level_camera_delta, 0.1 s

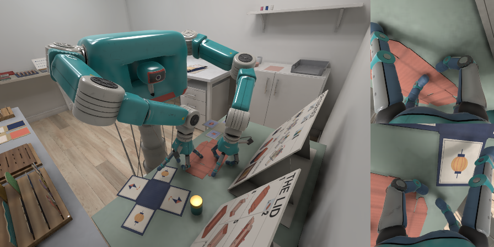R -46 495 497, -18 98 -10, -48 1 87, 22, tips 0 -18 111, 92 0 112, 0 17 111, -100 0 105. L 129 507 519, -15 98 9, 81 17 -55, 21, tips 0 17 110, 93 0 111, 0 -18 111, -92 0 112. Base. Camera 508, -3 52 85, 100 5 0

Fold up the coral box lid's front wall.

R495507497497501507501t500500500i504500497m500500500r531500520 L494502505500500500502t500502501i503500497m500500500r496500496 B500500500
